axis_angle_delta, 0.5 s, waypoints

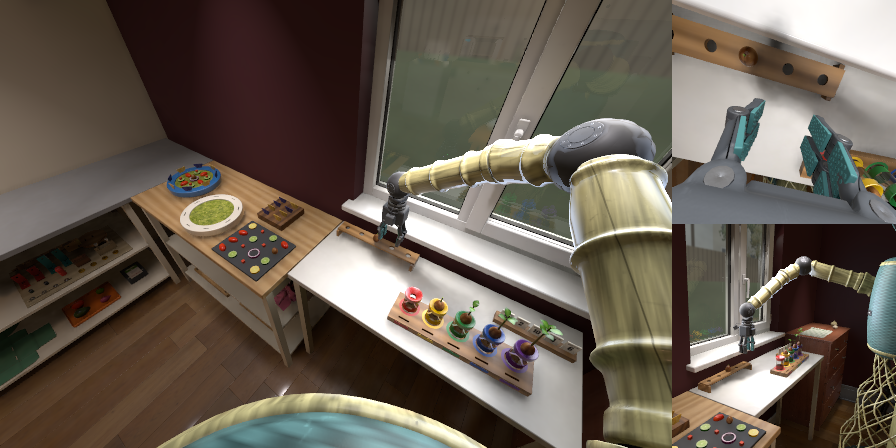R 866 -24 974, -1 -1 -100, -38 -92 2, 59. Base. Camera 132 18 1668, 73 17 -67, 23 -97 0

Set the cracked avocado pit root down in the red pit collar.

position: 8.2 6.0 -6.7; rotation: 0.58 -0.81 -0.07 0.7
base: 0.0 0.0 0.0
